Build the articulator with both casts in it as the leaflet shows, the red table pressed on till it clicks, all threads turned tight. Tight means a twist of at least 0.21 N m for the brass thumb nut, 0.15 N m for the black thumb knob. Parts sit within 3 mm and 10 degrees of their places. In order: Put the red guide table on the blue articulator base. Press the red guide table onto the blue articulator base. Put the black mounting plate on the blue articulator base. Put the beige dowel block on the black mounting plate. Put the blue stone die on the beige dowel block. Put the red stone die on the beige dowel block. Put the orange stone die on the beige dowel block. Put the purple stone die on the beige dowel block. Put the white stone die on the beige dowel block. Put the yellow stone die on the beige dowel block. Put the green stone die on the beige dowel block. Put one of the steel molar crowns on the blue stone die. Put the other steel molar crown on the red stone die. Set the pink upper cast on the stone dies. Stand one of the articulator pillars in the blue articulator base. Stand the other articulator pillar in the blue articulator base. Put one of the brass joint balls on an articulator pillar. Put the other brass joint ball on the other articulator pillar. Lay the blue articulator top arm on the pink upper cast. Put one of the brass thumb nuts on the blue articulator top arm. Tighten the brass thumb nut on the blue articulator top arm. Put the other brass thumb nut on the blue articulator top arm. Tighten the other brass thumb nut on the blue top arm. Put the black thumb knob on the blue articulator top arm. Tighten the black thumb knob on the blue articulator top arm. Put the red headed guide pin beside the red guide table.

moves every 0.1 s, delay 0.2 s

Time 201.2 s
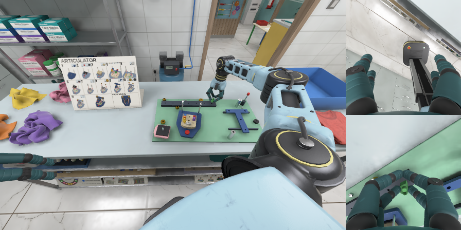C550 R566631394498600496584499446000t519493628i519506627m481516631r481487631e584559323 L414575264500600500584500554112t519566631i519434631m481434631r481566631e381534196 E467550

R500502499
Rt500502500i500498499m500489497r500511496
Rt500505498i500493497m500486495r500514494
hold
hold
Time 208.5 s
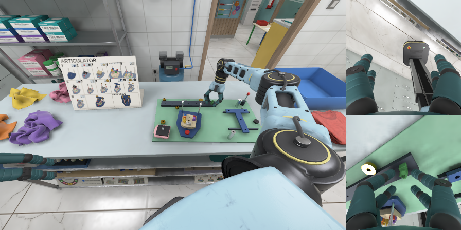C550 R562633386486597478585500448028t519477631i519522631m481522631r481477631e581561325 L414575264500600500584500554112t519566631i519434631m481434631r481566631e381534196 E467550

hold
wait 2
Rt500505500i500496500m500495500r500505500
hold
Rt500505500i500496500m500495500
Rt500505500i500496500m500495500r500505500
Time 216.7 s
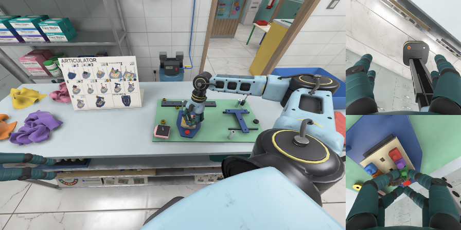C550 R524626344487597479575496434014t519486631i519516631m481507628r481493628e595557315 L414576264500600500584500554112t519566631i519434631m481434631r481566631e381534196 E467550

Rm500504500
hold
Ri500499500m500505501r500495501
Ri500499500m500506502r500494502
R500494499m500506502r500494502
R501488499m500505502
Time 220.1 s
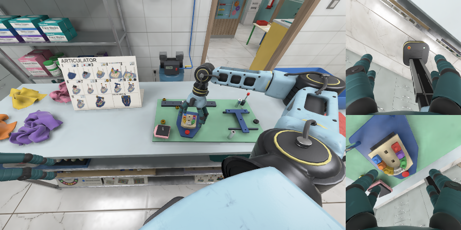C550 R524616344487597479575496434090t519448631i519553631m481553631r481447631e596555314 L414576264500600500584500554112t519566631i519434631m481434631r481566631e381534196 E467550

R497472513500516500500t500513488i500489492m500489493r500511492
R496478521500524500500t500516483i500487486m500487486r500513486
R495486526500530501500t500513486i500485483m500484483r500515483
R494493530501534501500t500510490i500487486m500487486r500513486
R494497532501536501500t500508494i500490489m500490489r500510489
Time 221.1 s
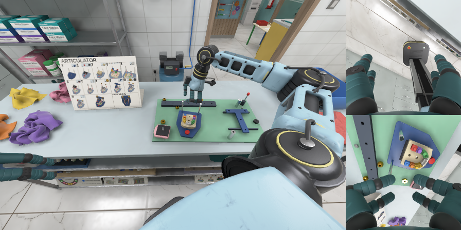C550 R521605366475597496504496400023t519482609i519521609m481521610r481479609e592555317 L414576264500600500584500554112t519566631i519434631m481434631r481566631e381534196 E467550

R499499533502537500500t500502500i500498499m500497499r500503499e491499508
R499499533502538500500t500500501i500497500m500497500r500503500e489497509
R499500532502538500500t500502499i500498499m500497498r500502499
R501500532502537500500t500499500i500499500m500499500r500500501
R501500531502537500500i500500501
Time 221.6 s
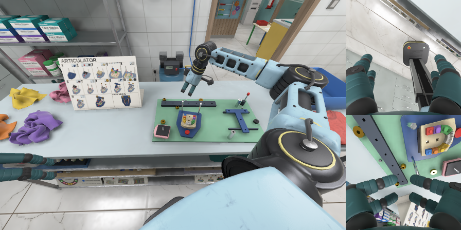C550 R520605381477597510450498413018t519484609i519517608m481517609r481483608e588554321 L414575264500600500584500554112t519566631i519434631m481434631r481566631e381534196 E467550

R502499531502537499500r500500501
R502499531501537499500
R503499530501537499500
R503501530502537499500
R503507528502536499500
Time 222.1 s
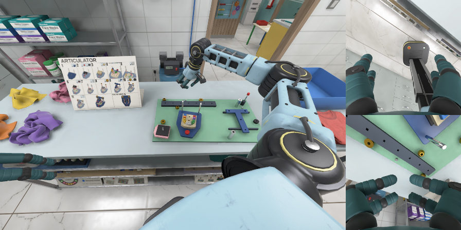C550 R522606395487597521412498453018t519483609i519517609m481517609r481483609e580555326 L414575264500600500584500554112t519566631i519434631m481434631r481566631e381534196 E467550

R503515525502533499500
R502525518501525499500
R502532511501516499500
R502536505501508499500
R501537501
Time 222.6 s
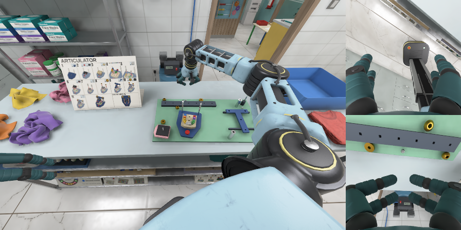C550 R523613405498597525400500494018t519483609i519517609m481517609r481483609e571557330 L414575264500600500584500554112t519566631i519434631m481434631r481566631e382533196 E467550

R501536499
R500535498
R501533498
R501529498
R500522498
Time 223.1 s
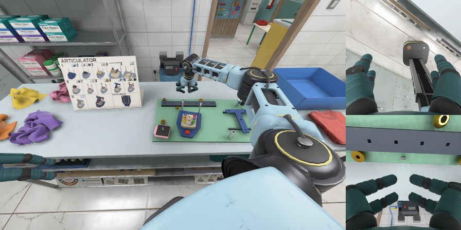C550 R523629405500597525400500497018t519483609i519517609m481517609r481483609e568563330 L414575264500600500584500554112t519566631i519434631m481434631r481566631e381534196 E467550

R500515499
R500508499
hold
hold
hold
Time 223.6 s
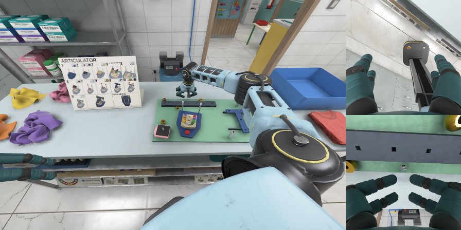C550 R523636405500597526400500497018t519483609i519517609m481517609r481483609e567565330 L414575264500600500584500554112t519566631i519434631m481434631r481566631e381534196 E467550

R500505498
R500511498
R500515499
R500515499
R500511499
hold
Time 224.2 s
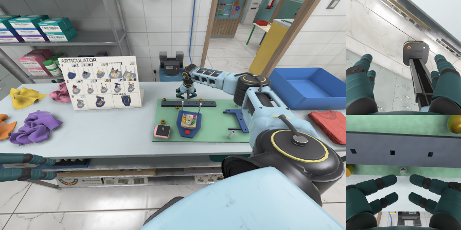C550 R523639405500597526400500497018t519483609i519517609m481517609r481483609e566567330 L414575264500600500584500554112t519566631i519434631m481434631r481566631e381534196 E467550

hold
hold
Rt500505500i500495500m500495500r500505500
hold
Rt500505500i500495500r500505500
Rt500505500i500495500m500495500r500505500
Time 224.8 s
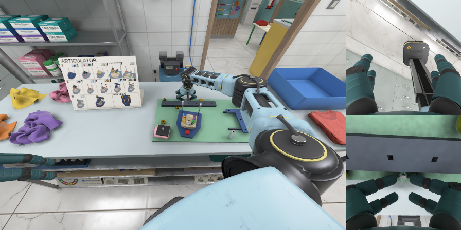C550 R523642405500597526400500497015t519485609i519516609m481515609r481485609e565568330 L414575264500600500584500554112t519566631i519434631m481434631r481566631e381534196 E467550

Rt500505500i500495500m500495500r500505500
Rt500500501i500499500r500505500
Rt500499500m500495501r500505500
Rt500500499i500499499m500497500r500503500
Rt500504498i500495497m500498498r500502498
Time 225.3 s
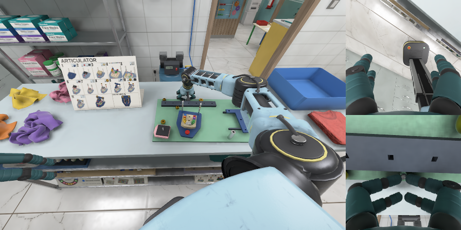C550 R523641405499597526400500497006t519489610i519511610m481508609r481492609e565567330 L414575264500600500584500554112t519566631i519434631m481434631r481566631e381534196 E467550

Rt500505498m500498497r500503497
Ri500495497
hold
hold
R500495499
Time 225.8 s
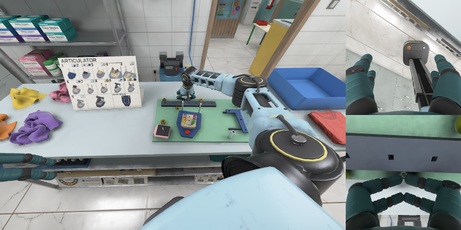C550 R523641406499597526400500497003t519491609i519510608m481507608r481494608e565567330 L414575264500600500584500554112t519566631i519434631m481434631r481566631e381534196 E467550

R500489499
R501480499
R501472499t500503498i500495498m500497498r500503498
R500467498
R500466498i500496498e505486500
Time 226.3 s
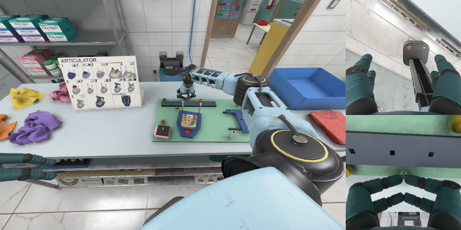C550 R523636405499597526400500497002t519491609i519510609m481507608r481494608e567565330 L414575264500600500584500554112t519566631i519434631m481434631r481566631e382534196 E467550

R500465499i500495497e504486500
R500465499t500504498i500494496m500496498r500504497e503485501
R500465499t500502498i500496497m500498498r500502498
R500465498500498500500t500503498i500495497m500497498r500503498
R499464495500492500500i500494496m500496498r500504497
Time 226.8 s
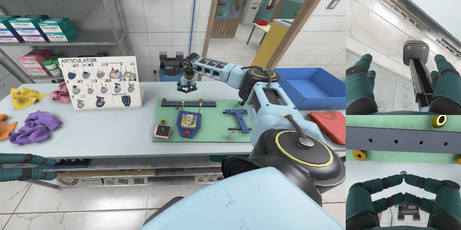C550 R523621405499597526400500497002t519492609i519510609m481506608r481494608e570559330 L414575264500600500584500554112t519566631i519434631m481434631r481566631e381533196 E467550

R497466491500486500500t500504497i500493495m500495497r500505496
R495474487500478500500i500492494m500495496r500506496
R494484483500471500500t500505496m500494495r500506495
R494493481500467500500i500491493r500507495
R493498479499465500500
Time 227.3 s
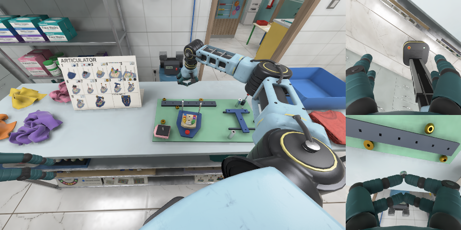C550 R521608402493596526404500474002t519492608i519510609m481506607r481494608e574555329 L414575264500600500584500554112t519566631i519434631m481434631r481566631e382533196 E467550

R493500478499465500500t500505497m500494496
R494500478499465500500
R494500477500465500500
R494500477500465500500
R495500476500464500500
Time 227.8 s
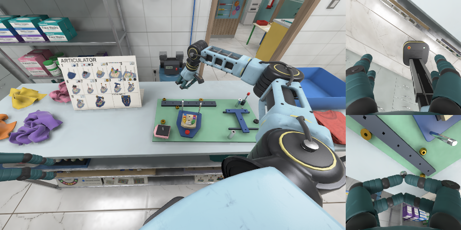C550 R518608393482597519430501429002t519492608i519510609m481506607r481495608e580556326 L414575264500600500584500554112t519566631i519434631m481434631r481566631e381533196 E467550

R495500476499464500500
R496501476499465500500
R496501476499465500500
R497501475500465500500
R498500475500464501500
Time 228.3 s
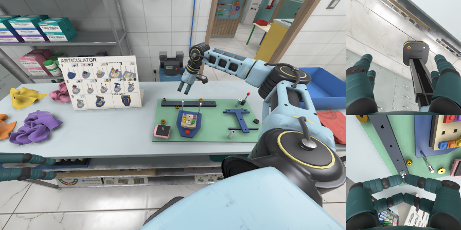C550 R516609383475597507476500403002t519492608i519510609m481506607r481495608e583556324 L414575264500600500584500554112t519566631i519434631m481434631r481566631e381533196 E467550

R498500475500464501500
R499500475499465500500
R500500476499465500500e499497501
R500500476499465500500
R501500476500465500500
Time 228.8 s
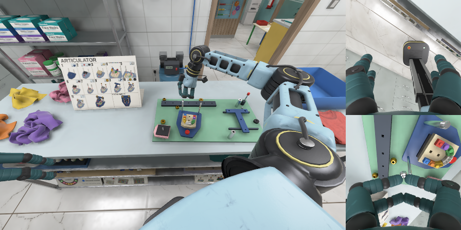C550 R515609372475597493528500404002t519492609i519510609m481506607r481495608e584556323 L414575264500600500584500554112t519566631i519434631m481434631r481566631e381533196 E467550

R501500476500465500500
R502501476500465500500
R502501477500464500500
R503501477500464500500
R503502478500465500500
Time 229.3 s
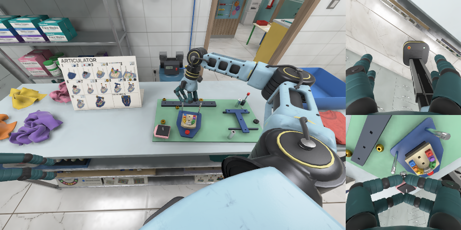C550 R515610362482597482573501432002t519492609i519510609m481506607r481495608e584556323 L414575264500600500584500554112t519566631i519434631m481434631r481566631e381534196 E467550

R503510479499466499500
R503519481499468499500
R503527486499476500500
R502531491500485500500
R501528495
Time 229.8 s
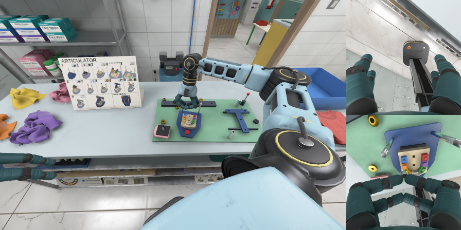C550 R516615354493597475597500474002t519492609i519510609m481506607r481495608e583558324 L414575264500600500584500554112t519566631i519434631m481434631r481566631e381534196 E467550

R501521497t500504497r500506496
R501511499t500505497i500490492r500506495
Rt500503498i500493494m500496497r500504497
R500501499t500502499i500495496m500498499r500502498
Rr500502499
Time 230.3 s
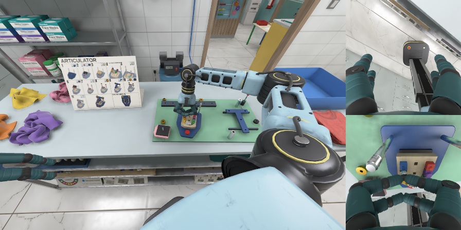C550 R517624353495597475598500480002t519492609i519510609m481506607r481495608e583560324 L414575264500600500584500554112t519566631i519434631m481434631r481566631e381534196 E467550

Rt500502499
hold
R501501499
R501505499
R501508499
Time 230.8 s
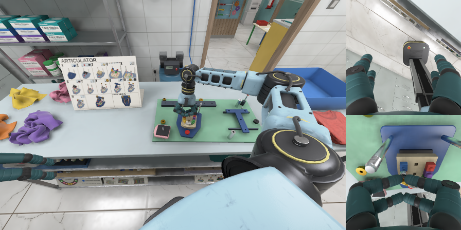C550 R517624353495597475598500480002t519491609i519509609m481506608r481494608e583560324 L414575264500600500584500554112t519566631i519434631m481434631r481566631e381534196 E467550

R500509499
R500507499
hold
hold
hold
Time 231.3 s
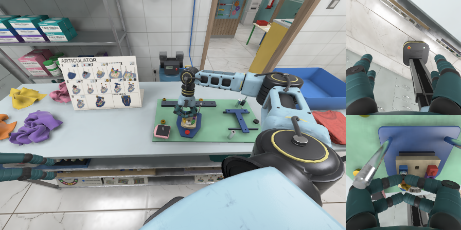C550 R517627353495597475598500480002t519491609i519509609m481506608r481494608e582561324 L414575264500600500584500554112t519566631i519434631m481434631r481566631e381534196 E467550

hold
Rt500501499i500498499m500499499r500501499
Rt500501500i500500501m500499500r500499500
Rt500498500i500502500m500502500r500498500
Rt500495500i500505500m500504500r500496500
Rt500492500i500507499m500508500r500492500
Rt500494500i500505500m500508500
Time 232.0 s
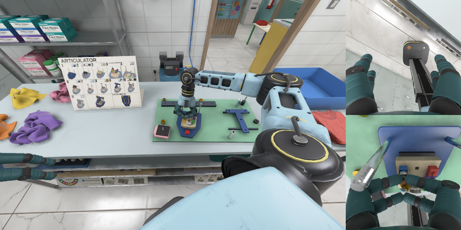C550 R517628353495597475598500480004t519491609i519510609m481507608r481492609e582561324 L414575264500600500584500554112t519566631i519434631m481434631r481566631e381534196 E467550

Rt500497500m500506501
Rr500497500
R500497499
R500493499
R500489499
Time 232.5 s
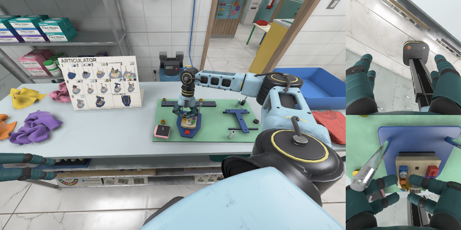C550 R517628353495597475598500480016t519484609i519516609m481515609r481485609e582561324 L414575264500600500584500554112t519566631i519434631m481434631r481566631e381534196 E467550

R501488499
R501489499
hold
hold
hold
